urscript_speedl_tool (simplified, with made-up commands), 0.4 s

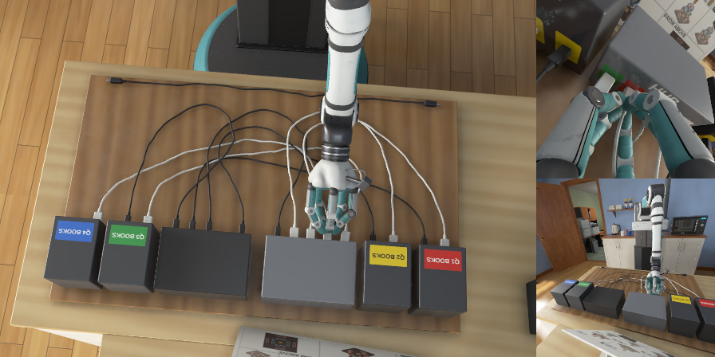R 134 1350 336, -6 50 -86, -94 27 23, 11, tips 0 -13 146, 6 -2 142, 10 9 145, -9 11 146, -11 -1 145. Base. Camera 1412, 0 95 31, 100 0 0

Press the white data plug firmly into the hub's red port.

speedl(in_tool([-0.001, 0.000, 0.002, 0.00, 0.00, 0.00]), a=5)
rq_move(230)
set_thumb([0.000, -0.049, 0.017])
set_index([0.053, -0.018, 0.022])
set_middle([0.033, 0.046, 0.023])
set_ring([-0.035, 0.047, 0.023])
set_little([-0.058, -0.017, 0.023])
set_base([0.000, 0.000, 0.000])
